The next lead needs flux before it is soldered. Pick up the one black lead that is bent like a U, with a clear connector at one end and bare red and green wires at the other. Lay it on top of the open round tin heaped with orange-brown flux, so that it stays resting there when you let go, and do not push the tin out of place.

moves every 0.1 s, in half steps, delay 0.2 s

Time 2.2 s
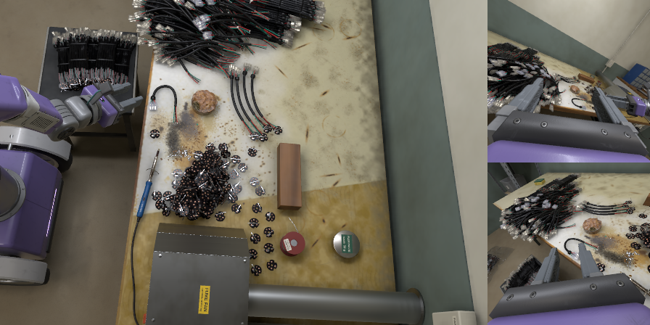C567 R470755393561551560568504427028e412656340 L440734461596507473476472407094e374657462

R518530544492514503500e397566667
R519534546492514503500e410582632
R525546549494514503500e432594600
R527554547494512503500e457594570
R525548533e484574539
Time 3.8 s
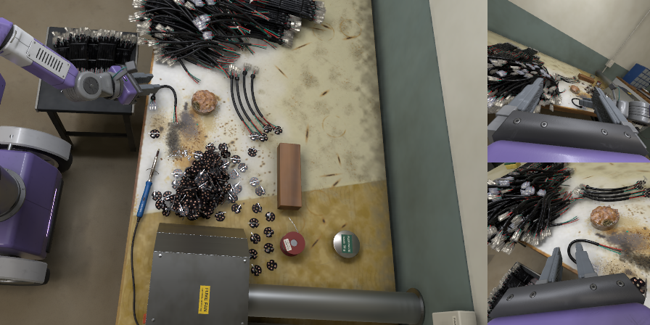C567 R482775413567558546557500418028e390687383 L440734461596507473476472407094e374657462

R519532516500498498500
R511524511
R508518505e502524502
Re498514504
hold
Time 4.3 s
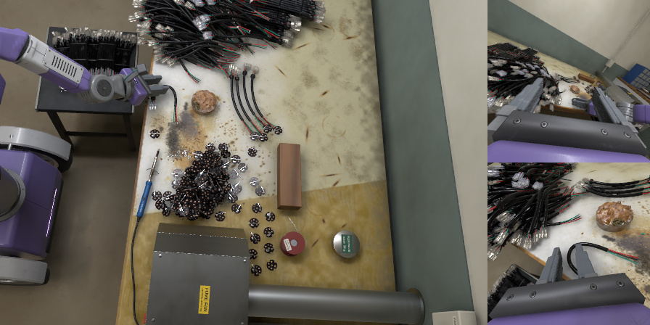C567 R486782417567558547558500419028e393696383 L440734461596507473476472407094e374657462

hold
R500500500500500500472
R500500500
hold
hold
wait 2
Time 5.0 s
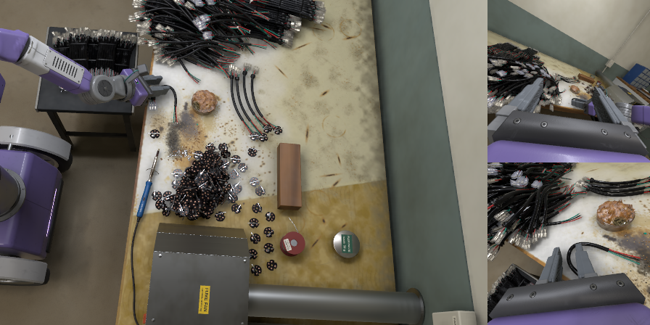C567 R486783417566558547558500419022e393697383 L440734461596507473476472407094e374657462

hold
hold
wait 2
R500484500
R502466500
R510446499502502502500
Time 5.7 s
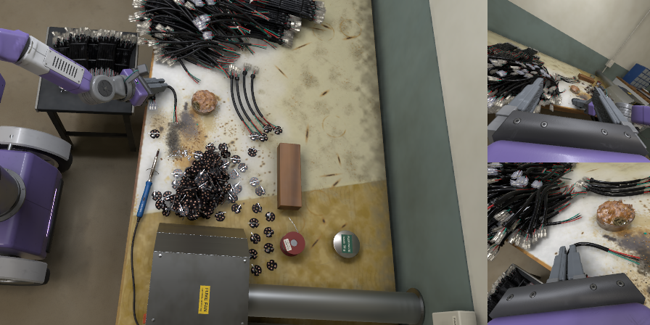C567 R486782417567558547558500419007e393696383 L440734461596507473476472407094e374657462

R524438496
R549446493504504502500
R571464491506506505500
R575484489508504505500
R567496493506504503500
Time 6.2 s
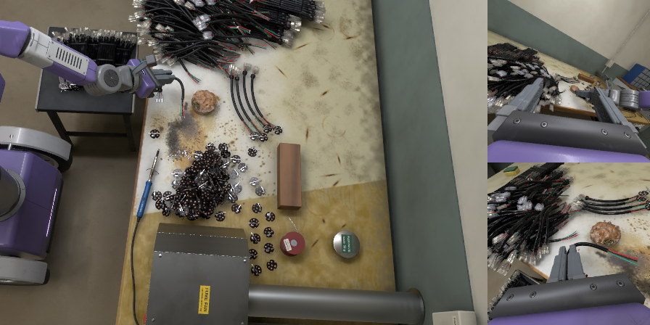C567 R496769416567558547555503417007e401686375 L440734461596507473476472407094e374657462

R547502495
R530502497502502500500
R516502498
hold
hold
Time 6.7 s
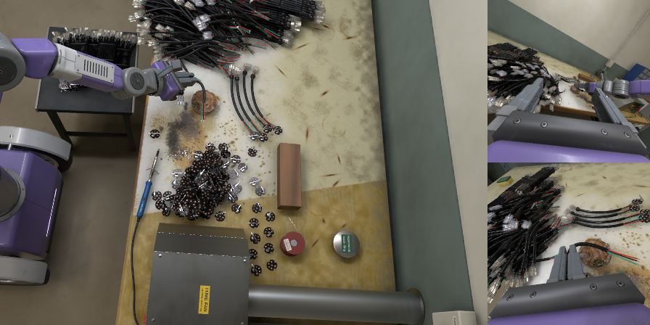C567 R508768415567558547554507416007e412689367 L440734461596507473476472407094e374657462

hold
R508502499
R518504498
R526510497
R530514497
R526520497
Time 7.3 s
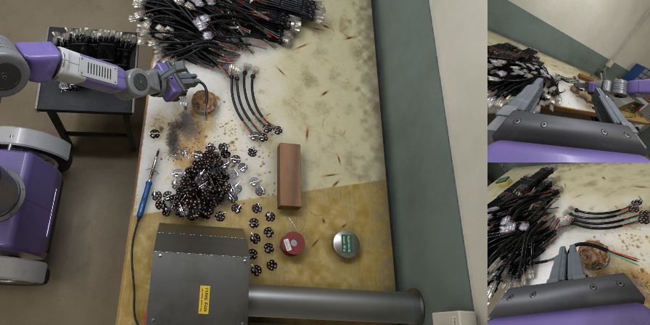C567 R510769414567558547554507416007e415692364 L440734461596507473476472407094e374657462

R519522496
R508522499
R502516500
R502508500
hold
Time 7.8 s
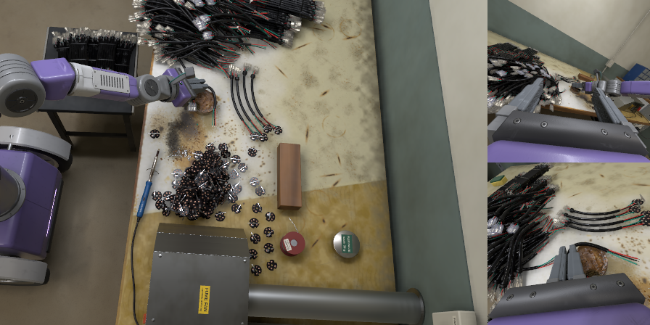C567 R515774414567558547554507416007e419699360 L440734461596507473476472407094e374657462

hold
hold
R498500500500500502510
R500500500500500502509
hold
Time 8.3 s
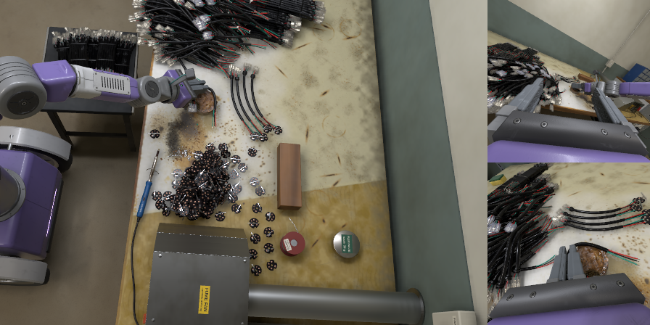C567 R515775414566558547554507416007e420700359 L440734461596507473476472407094e374657462

hold
hold
hold
R498494498
R494482497
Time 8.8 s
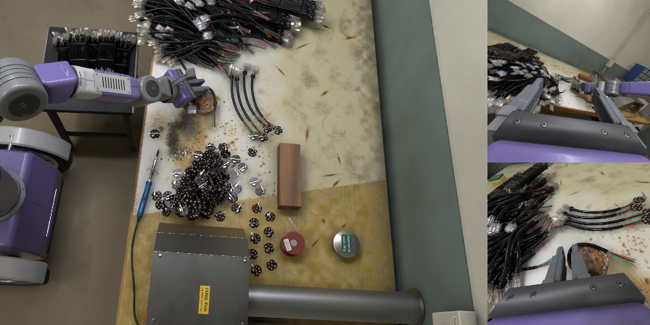C567 R515775414566558547553507416016e420700358 L440734461596507473476472407094e374657462

R485464492500500500511
R471450485
R458444476500500500540e454422534
R449446469500500500540
R447454467500500500540
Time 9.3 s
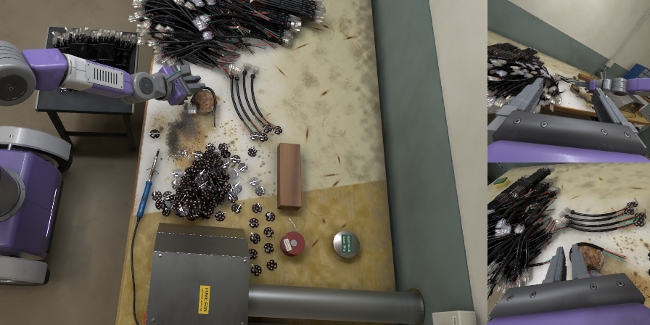C567 R510765410566558547554507416025e414686363 L440734461596507473476472407094e374657462

R451466469500500500540
R460478474500500500540
R472486483
R483494490
hold
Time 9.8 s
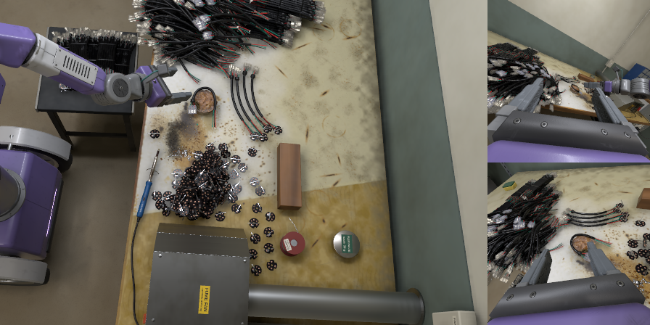C567 R498757403567558547554507416084e404673367 L440734461596507473476472407094e374657462

hold
hold
R500500500
hold
hold
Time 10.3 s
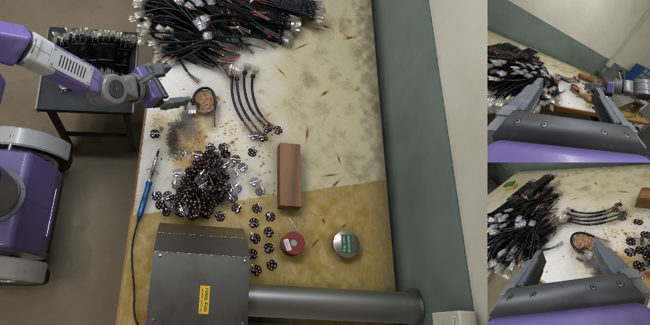C567 R497756402566558547554507416094e403672367 L440734461596507473476472407094e374657462

hold
hold
hold
hold
hold
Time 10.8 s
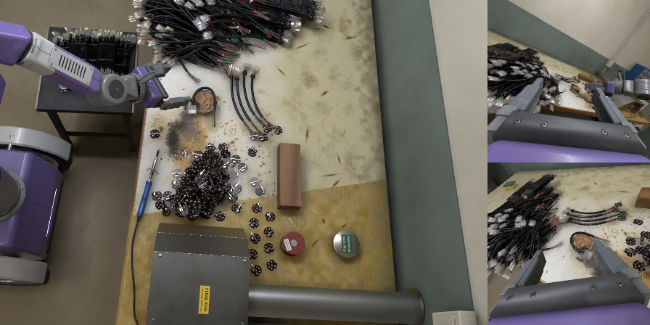C567 R497756402566558547554507416094e403672367 L440734461596507473476472407094e374657462

done
